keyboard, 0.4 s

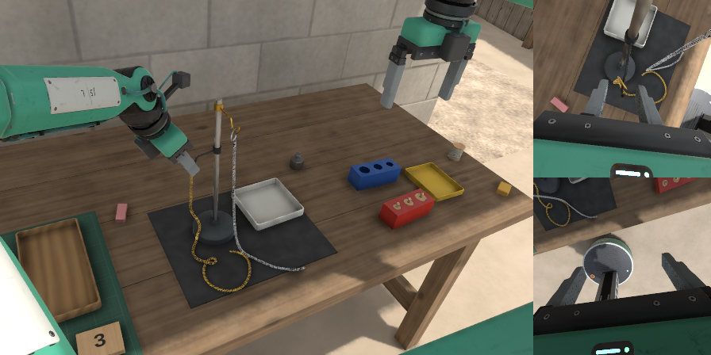R 279 302 625, 0 100 0, 92 0 39, 110. L -106 509 665, 37 87 33, 66 0 -75, 41. Camera 742, 6 62 78, 99 -10 0

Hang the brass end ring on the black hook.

L> a12 r10 s10
